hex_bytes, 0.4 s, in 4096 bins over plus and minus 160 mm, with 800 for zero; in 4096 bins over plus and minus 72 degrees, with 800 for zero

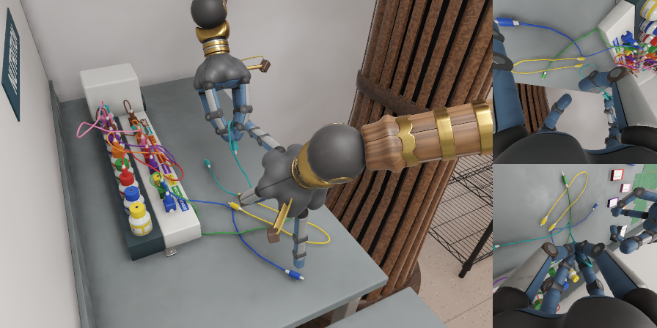R -30 494 722, 18 81 -56, -49 -42 -76, 0, tips 0 -10 179, 11 -1 180, 0 9 180, -9 1 179. L 54 535 565, -25 79 56, -91 0 -42, 26, tips 0 23 163, 146 0 158, 0 -23 163, -144 0 159. Base. Camera 1562, 0 63 78, 100 -1 0

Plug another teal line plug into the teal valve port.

3066745218BA71B841FFF80080080080080080080080080080080080064283D95B961876A01DD68008008008008008008008008008008008008008007FF
